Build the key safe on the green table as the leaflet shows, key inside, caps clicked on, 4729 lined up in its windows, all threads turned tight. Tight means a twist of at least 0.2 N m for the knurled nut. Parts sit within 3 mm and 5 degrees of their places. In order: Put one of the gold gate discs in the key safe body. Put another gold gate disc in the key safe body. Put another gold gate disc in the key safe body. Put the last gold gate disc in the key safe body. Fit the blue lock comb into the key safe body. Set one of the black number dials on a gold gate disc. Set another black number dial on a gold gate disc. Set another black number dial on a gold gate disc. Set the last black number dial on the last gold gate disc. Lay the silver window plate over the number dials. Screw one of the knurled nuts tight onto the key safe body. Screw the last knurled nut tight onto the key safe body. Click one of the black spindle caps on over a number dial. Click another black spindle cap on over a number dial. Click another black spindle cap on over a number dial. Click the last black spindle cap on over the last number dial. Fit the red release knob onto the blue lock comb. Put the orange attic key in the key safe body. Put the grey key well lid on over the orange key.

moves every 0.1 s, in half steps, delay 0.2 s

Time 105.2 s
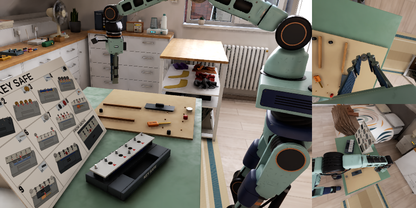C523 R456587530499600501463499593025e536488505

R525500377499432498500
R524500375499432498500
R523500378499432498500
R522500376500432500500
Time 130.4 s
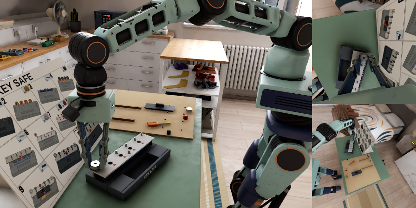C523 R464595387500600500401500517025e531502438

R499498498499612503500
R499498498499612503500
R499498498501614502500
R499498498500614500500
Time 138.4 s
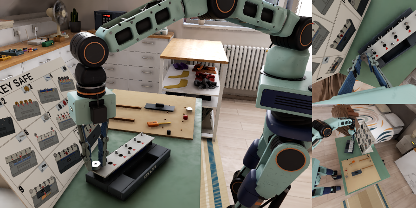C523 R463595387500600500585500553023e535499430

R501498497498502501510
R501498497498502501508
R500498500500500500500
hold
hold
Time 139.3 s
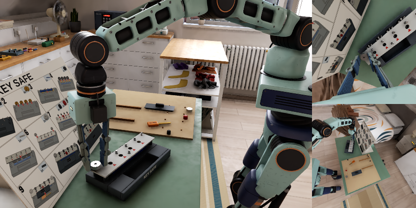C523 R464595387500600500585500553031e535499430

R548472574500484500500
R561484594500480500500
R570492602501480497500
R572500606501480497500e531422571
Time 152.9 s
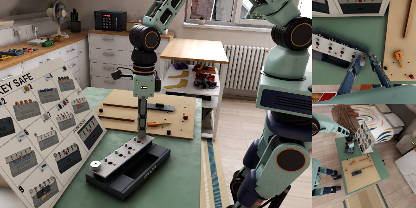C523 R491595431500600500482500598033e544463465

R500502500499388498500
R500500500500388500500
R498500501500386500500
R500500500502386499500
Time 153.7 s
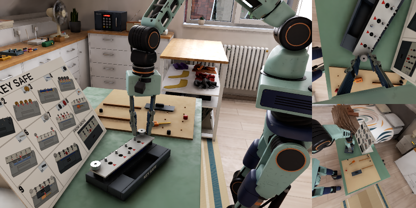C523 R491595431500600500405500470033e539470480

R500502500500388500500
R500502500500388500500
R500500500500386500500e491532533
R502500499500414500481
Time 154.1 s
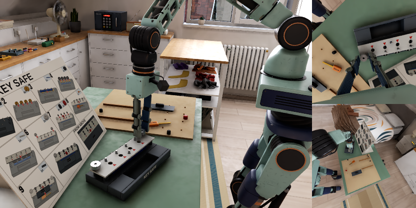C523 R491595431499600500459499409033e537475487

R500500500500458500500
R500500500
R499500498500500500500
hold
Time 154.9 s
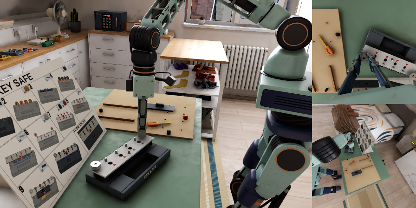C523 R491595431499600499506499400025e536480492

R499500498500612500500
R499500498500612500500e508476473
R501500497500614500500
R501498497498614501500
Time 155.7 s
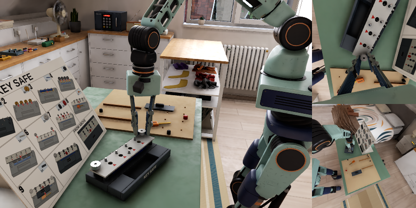C523 R491595431500600500400500496025e539470480

R498498497501612502500e511484466
R498498497498612501500
R498498497498612501500
R498498497501612502500
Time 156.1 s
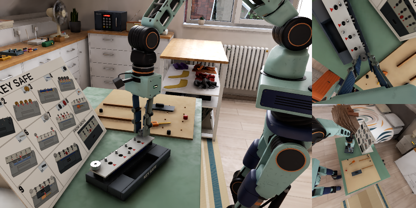C523 R492595431501600500423501564025e541466472

R498496497500612500500
R498496497500614500500
R498496497501614502500
R499496496501612502500
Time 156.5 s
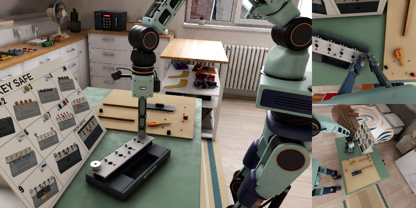C523 R492595431501600499508501600025e544463465

R499496496501614502500
R499496496501614502500
R499496496500612500500
R499496496500612500500
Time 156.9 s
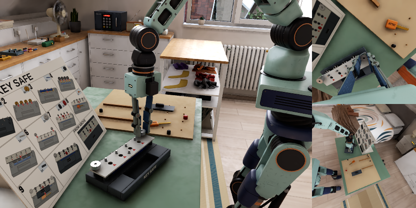C523 R491596431501600499580500560025e547462456

R499496496500612500500
R499496496500610500500
R499496496500614500500e514500467
R499494496500588500500
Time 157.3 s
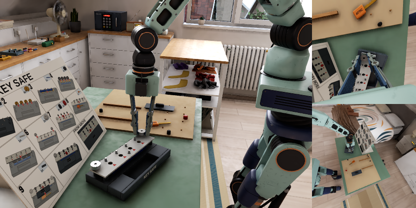C523 R491596431500600499598500480025e549461447

R499494496500542500500
hold
hold
R499494496498498501510
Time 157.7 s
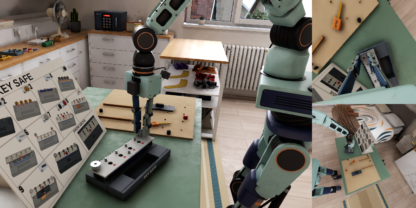C523 R491596431500600500576500435025e551462442

R499494496498498501508
hold
R501502502
R501502502500492500500
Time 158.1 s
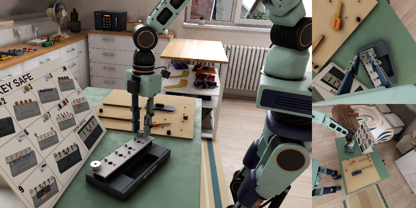C523 R491595430499600499576500435033e552461442

R503502501500452500500
R500500500500410500500
R498500501500392500500
R500500500500388500500
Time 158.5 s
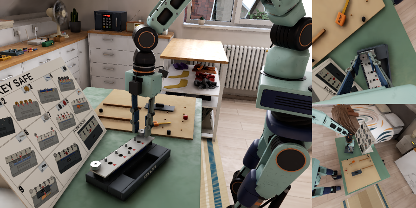C523 R491595431500600499585500447033e551461443

R500500500500388500500
R501500502500388500500
R501500502500386500500
R500500500500388500500
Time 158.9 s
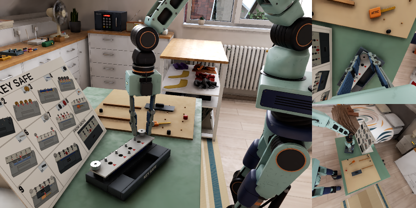C523 R491595431500600499593500537033e548461451

R500500500500390500500e485506542
R498500501500388500500
R499502503500388500500
R500502500500386500500
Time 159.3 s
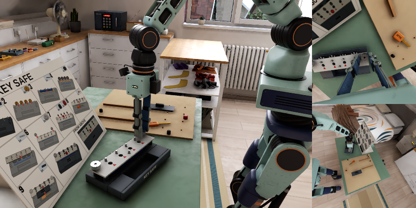C523 R491595431500600499534501594033e546462460

R500500500500388500500
R500500500500388500500
R500500500500388500500
R500500500500386500500e488518542
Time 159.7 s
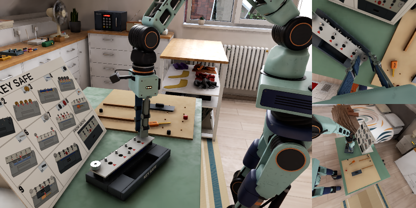C523 R491595431500600499452501588033e543464468

R500500500500388500500
R500502500500390500500
R500502500502386499500
R500502500500388500500
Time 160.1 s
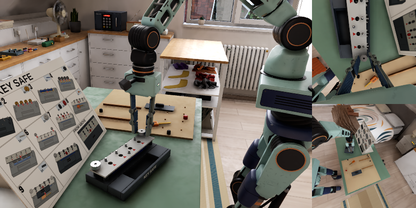C523 R491595431500600499403500523033e541468476

R500500500500388500500
R501500502500386500500e490526538
R500500500500388500500
R500502500500388500500
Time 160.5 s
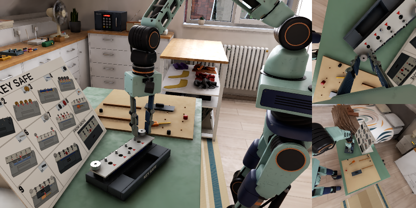C523 R491595431500600500419500442033e538472483

R500502500500388500500
R500500500500394500481e491530530
R500500500500434500500
hold
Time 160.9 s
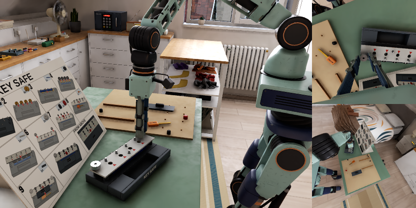C523 R491595431500600499489499401033e536478490

hold
hold
R500500500500500500500
R502500499500508500500
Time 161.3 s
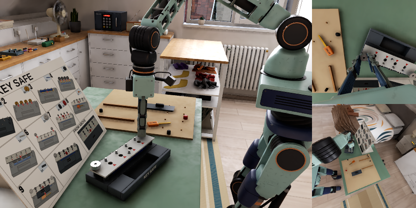C523 R491595431500600499508499400025e536480493

R502500499500548500500
R502500499500588500500
R502500499500608500500
R501500497500612500500
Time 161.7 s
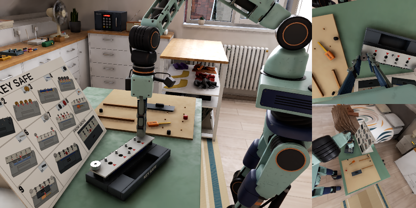C523 R491595431500600500484499401025e536479492

R501500497500616500500
R501500497498614501500e510478472
R501500497498614501500
R501500497498614501500
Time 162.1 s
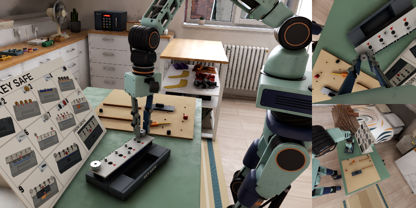C523 R491595431500600500422500437025e538473485

R499498496500612500500
R499498496500614500500
R499498496501614502500
R499498496501614502500
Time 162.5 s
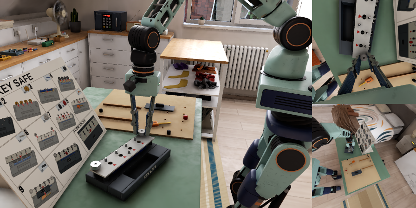C523 R492595431501600500403501526025e540469478

R498498497498612501500
R498498497498614501500e511486466
R498498497500614500500
R498498497500614500500
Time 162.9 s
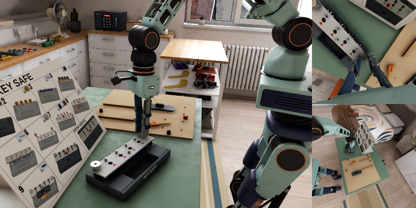C523 R492595431501600499456501590025e543465469

R498498497501612502500
R498496497501612502500
R498496497501614502500
R498496497500614500500
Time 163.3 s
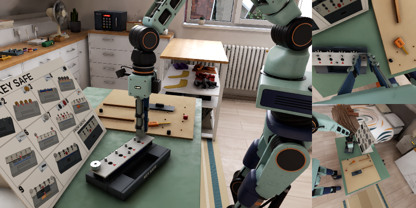C523 R492595431501600499528500596025e545463461

R498496497500614500500e511496466
R498496497500614500500
R499496496500612500500
R499496496500612500500
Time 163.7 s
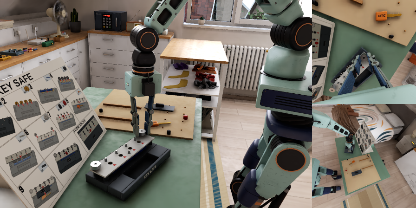C523 R491596431501600499595500533025e547461453

R499496496500614500500
R499496496500604500500
R499496496500564500500
R499496496500522500500
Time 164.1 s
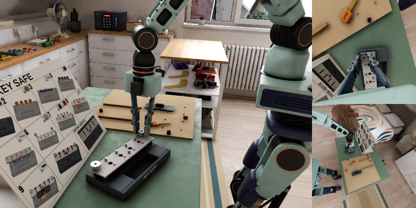C523 R491596431500600499587500451025e550461445

R499496496500504500500
hold
hold
R499496496500498500510
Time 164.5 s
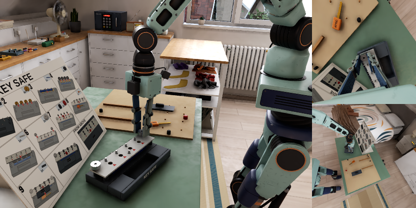C523 R491596431500600499576500435025e551462442

R499496496500498500508
hold
hold
R501500502500492500500
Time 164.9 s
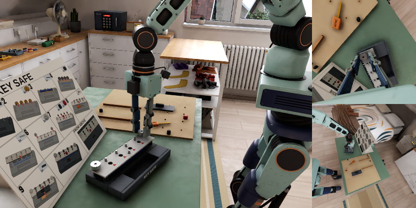C523 R491595430500600499576500435033e551462442

R501500502500454500500
R501500502500412500500
R498500501500390500500
R500500500500386500500e485498546
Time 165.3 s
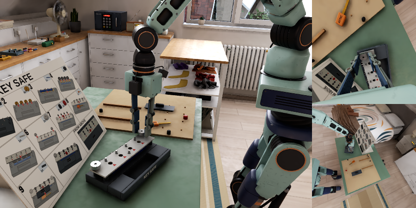C523 R491595431500600499589500455033e551461443

R500500500500388500500
R501500502500388500500
R500500500500388500500
R500500500500388500500
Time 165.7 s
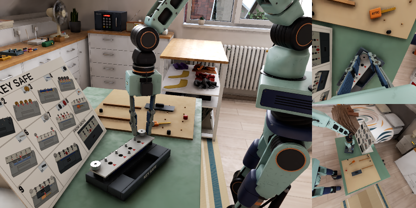C523 R491595431500600499593500537033e548461452

R498500501500388500500
R501500502500388500500
R500502500500388500500
R500502500502388499500
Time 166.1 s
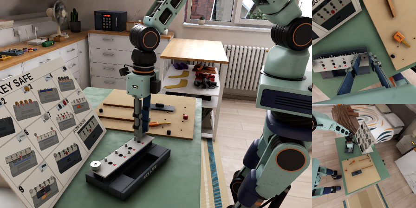C523 R491595431500600499534501594033e546462460

R500500500502388499500e486516543
R500500500500388500500
R499500503500388500500
R500500500500388500500
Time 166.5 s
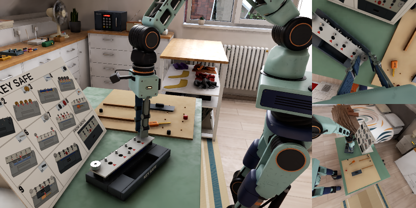C523 R491595430500600500452500588033e543464468

R500502500502388499500
R500502500502388499500
R500500500500388500500
R501500502500388500500
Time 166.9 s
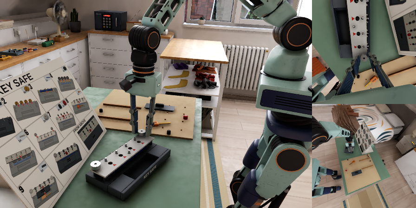C523 R491595431500600500403500522033e541468476

R501502502500386500500
R500502500502388499500e487530538
R500500500502388499500
R500500500500388500500
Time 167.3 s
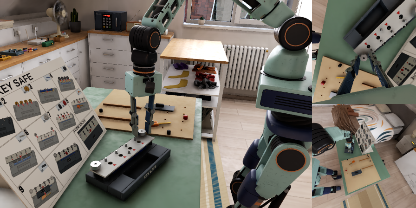C523 R491595431499600500419499442033e539472483

R500500500499386498500
R500502500499394498481
R500502500500434500500
R500500500500476500500
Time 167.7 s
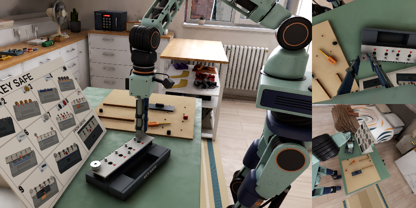C523 R491595431500600499489499401033e536478491

hold
hold
hold
R502500499500508500500
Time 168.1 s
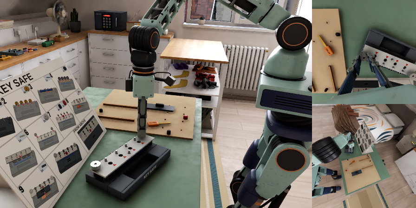C523 R491595431500600499509499400025e536480493

R502500499500548500500
R502498499500590500500e505480482
R502498499500608500500
R501498497500612500500
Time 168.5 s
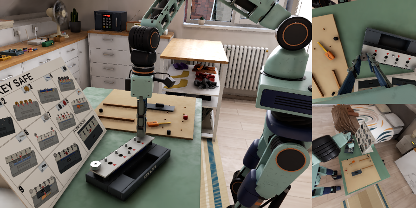C523 R491595431500600500484500401025e536479491

R501498497500614500500
R501498497501612502500
R501498497501612502500
R501498497498614501500e510478469
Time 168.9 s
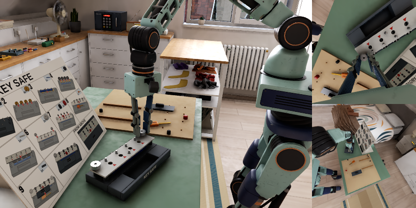C523 R491595431500600500416500446025e538474485

R499498496498612501500
R499498496498612501500
R499498496501614502500
R499496496500614500500
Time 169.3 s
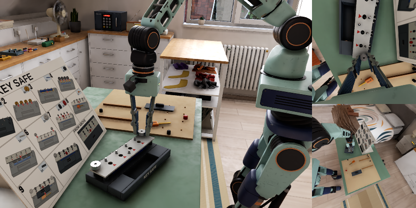C523 R492595431501600500403501526025e540469478

R498496497498612501500
R498496497499614503500
R498496497501612502500e512488465
R498496497500612500500
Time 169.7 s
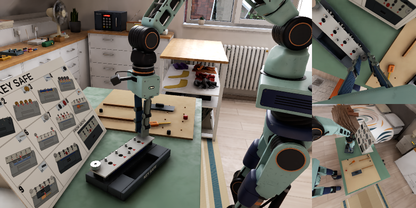C523 R492595431501600499456501590025e542465470

R498496497500612500500
R498496497501612502500
R498496497501614502500
R498496497501612502500
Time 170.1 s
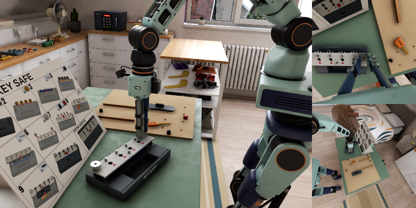C523 R492596431501600499538500592025e545463462

R498496497500614500500
R498494497500612500500
R499494496501612502500
R499494496501612502500
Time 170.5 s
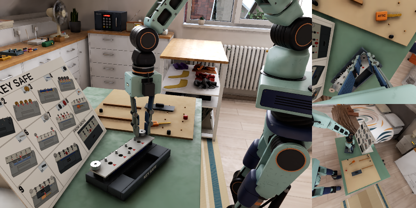C523 R491596431501600499595500532025e547462454

R499494496500612500500
R499494496500604500500
R499494496500566500500
R499494496500524500500
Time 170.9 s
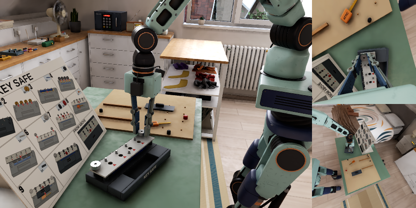C523 R491596431500600499587500451025e550462445

hold
hold
R499494496498498501510
R499494496498498501508
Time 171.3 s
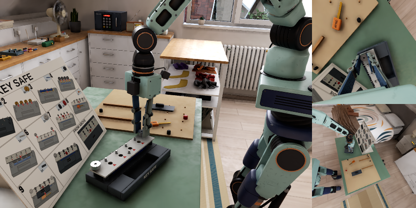C523 R491596431500600500576500435025e551462441

hold
hold
R501502502500492500500
R501500502500454500500e493498522
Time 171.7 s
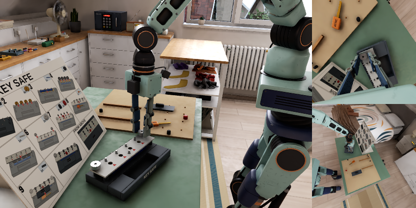C523 R491595430500600499576500435033e551461442

R501500502500410500500
R499500503500390500500
R500500500500388500500
R500500500500388500500
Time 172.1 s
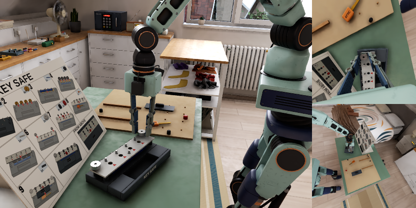C523 R491595431500600499597500475033e550461446

R500500500500388500500
R500500500500388500500e486504543
R500500500500386500500
R499500503500386500500
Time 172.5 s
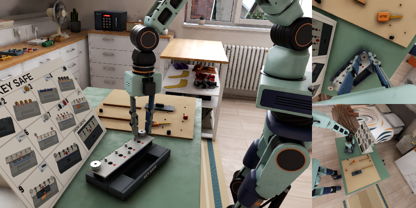C523 R491595431500600499583500555033e548461453

R500502500500388500500
R500502500500388500500
R500500500500388500500
R500500500500386500500
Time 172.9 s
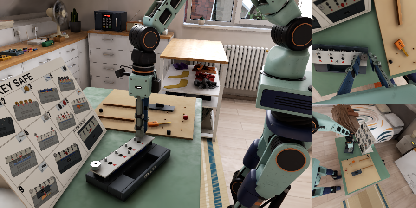C523 R491595431500600499514501599033e545463462

R501500502500388500500e486516543
R501502502502388499500
R498500501500388500500
R500500500500386500500
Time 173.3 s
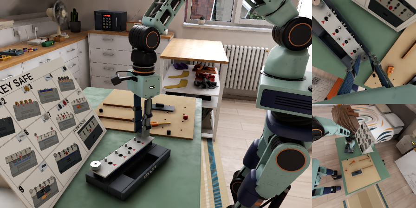C523 R491595431500600500435500576033e542465471

R500500500500388500500
R500502500500390500500
R500502500500388500500
R501500502502388499500e487528538
